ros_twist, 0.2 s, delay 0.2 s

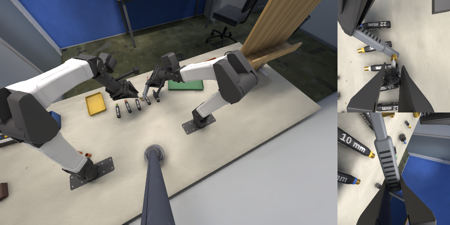R 367 -117 101, 64 55 -53, 21 54 81, 21. L 306 -34 131, -13 -39 -91, -95 32 0, 28. Camera -102 -28 626, 42 -20 -88, -43 -90 0

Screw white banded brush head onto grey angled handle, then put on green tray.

right_twist: {linear: {x: -0.002, y: 0.000, z: -0.003}, angular: {x: -0.01, y: 0.02, z: 0.00}}
right_gripper: {position: 0.016}
left_twist: {linear: {x: -0.009, y: 0.003, z: -0.003}, angular: {x: -0.16, y: -0.41, z: -0.69}}
left_gripper: {position: 0.026}
